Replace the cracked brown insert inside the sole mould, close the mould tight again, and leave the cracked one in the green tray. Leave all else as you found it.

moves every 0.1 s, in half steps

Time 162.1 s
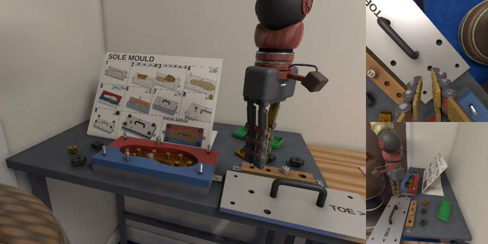C520 R536558355501600500413501451015e484409308

R397498534501596502500
R397498534501596502500
R394498533502596503500
R396500535502596503500
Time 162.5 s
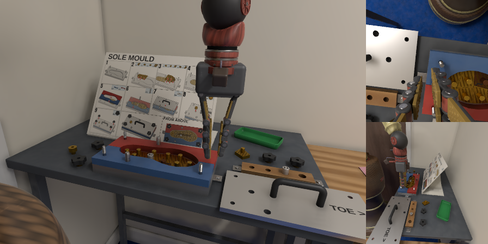C520 R517558361501600499401501511015e472406311

R401508532501592502500
R408516532501588502500
R423522526502576503500
R439522520502560503500
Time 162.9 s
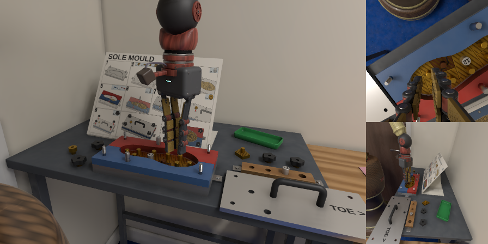C520 R495561369501600499433501575015e464406315

R457516512502544503500
R471510508501528502500
R487504502501514502500
hold
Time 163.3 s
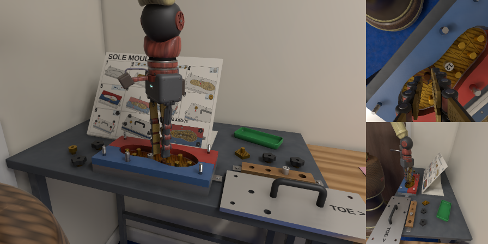C520 R488564371501600499452501588015e462408318

hold
hold
hold
hold
R502498499
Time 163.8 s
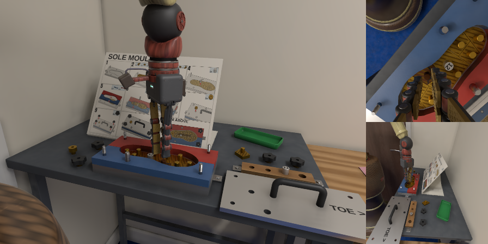C520 R488564371500600500453500588015e462408318

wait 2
R499496498
hold
R499498498
R502502499
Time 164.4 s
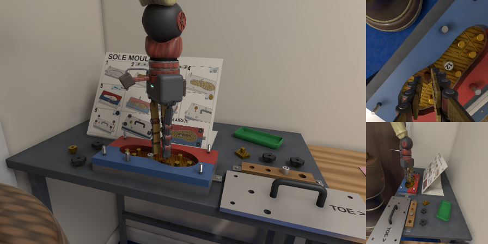C520 R488564371500600500453500588015e463408318

R502506499
R502508499
R499510498
R499510498
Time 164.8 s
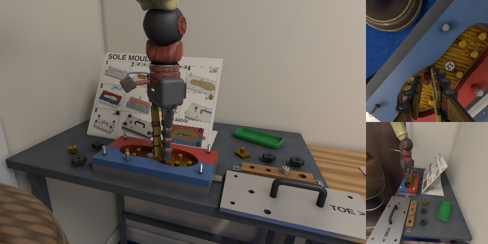C520 R489566371500600500453500588015e463409319

R499508498
R501508497
R501508497
R499508498
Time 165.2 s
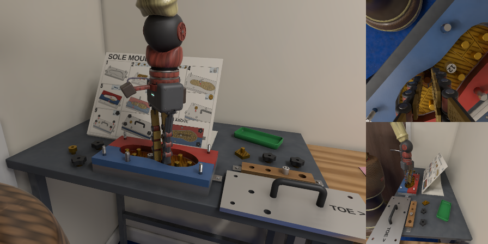C520 R489569371500600500453500588015e464411321

R499508498502500499485
R499506498
R498502497500500500500
R498498497
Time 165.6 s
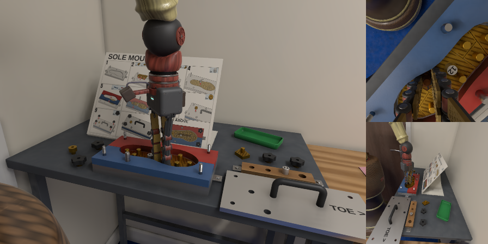C520 R489571371500600500453500588015e464412322

hold
hold
hold
hold
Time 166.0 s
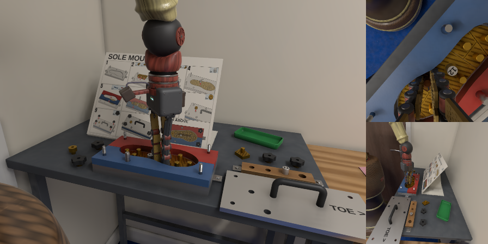C520 R488571371500600500453500588010e464412322

hold
R499480498
R499464498
R498454497
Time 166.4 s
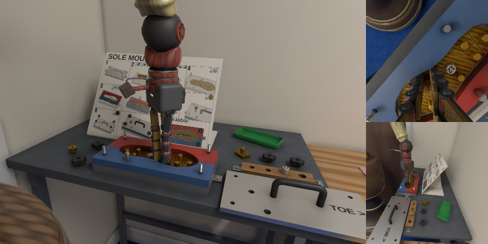C520 R488568371500600500453500588010e463409319

R503456498
R522458504
R547458512
R573464518
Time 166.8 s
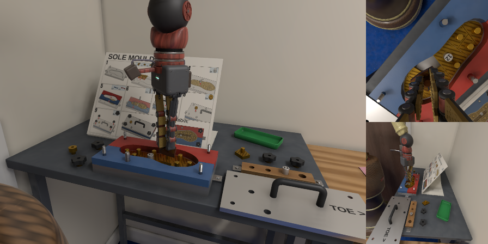C520 R491560372500600500453500588010e463406315

R592472522
R602480525
R603488524
R599492524
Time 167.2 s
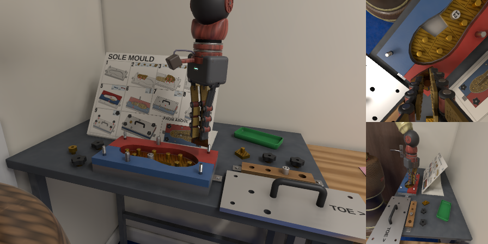C520 R514555378499600500453500588010e473409318

R590494521
R570496517
R552500515
R542504527
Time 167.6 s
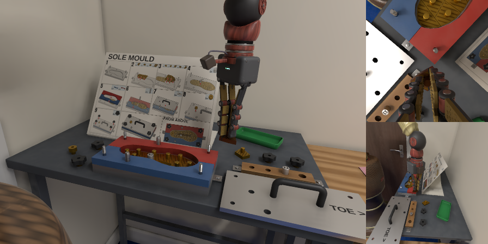C520 R529555382499600500453500588010e482414322

R541508542
R549514561
R556518575
R560520580
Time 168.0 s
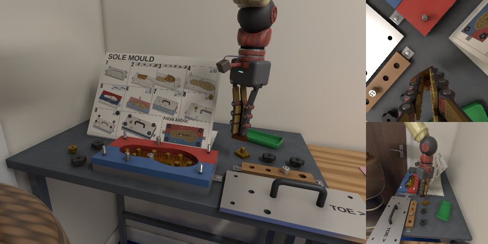C520 R541559395499600499453500588010e489424331

R561518582
R561516582
R559516579
R554516572
